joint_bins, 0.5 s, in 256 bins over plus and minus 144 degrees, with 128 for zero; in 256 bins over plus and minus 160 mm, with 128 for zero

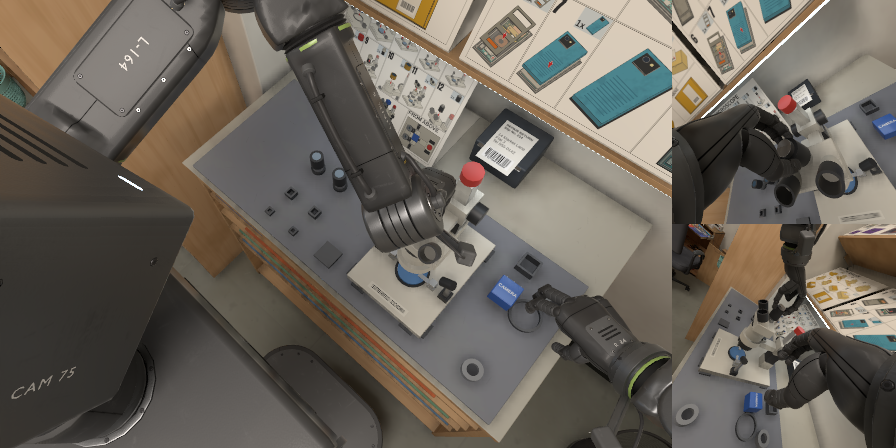R joints 113 83 -132 121 129 -33 -61, 407 -233 269, 9 24 -97, 36 90 26, 45, tips 12 11 104, 20 68 105, 5 68 105, -8 34 55, -18 33 50. L joints 115 3 -124 118 65 -74 135, 436 -21 270, 3 0 -100, -97 -25 -3, 25, tips 13 -19 104, 21 -57 105, 5 -57 105, -9 -36 47, -18 -35 43. Torso joints 847. Base. Camera 144 -141 883, 28 32 -91, 68 -73 -5

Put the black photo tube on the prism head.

128 128 128 128 128 128 128 141 128 128 128 128 128 128 128 128 128 128 128 128 128 128 128 127 128 128 128 127 128 129 31 128 128 128 128 128 128 128 128 128 128 128 128 128 128 128 128 128 128 128
